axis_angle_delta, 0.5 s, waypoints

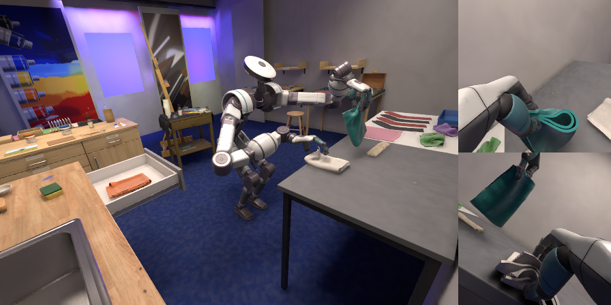R 694 -110 851, 67 3 -74, 74 3 67, 66, tips 21 15 154, 30 101 155, 6 101 155. L 801 103 1090, 17 -4 -99, -96 21 -17, 4, tips 21 -40 154, 29 -65 155, 6 -64 154. Base. Camera 1192 -1222 1407, -70 59 -41, 67 74 -8

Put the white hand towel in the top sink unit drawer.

right position: 0.4 0.0 -0.3; rotation: 0.00 1.00 0.00 6.9; gripper: 6.6; thumb: 0.0 0.0 -0.1; index: 0.0 0.0 0.0; middle: 0.0 0.0 0.0
left position: 0.0 0.0 0.0; rotation: -0.20 0.97 -0.15 0.1; gripper: 0.0; thumb: 0.4 -3.5 -1.3; index: -0.1 2.2 -1.0; middle: 0.1 1.0 -0.5
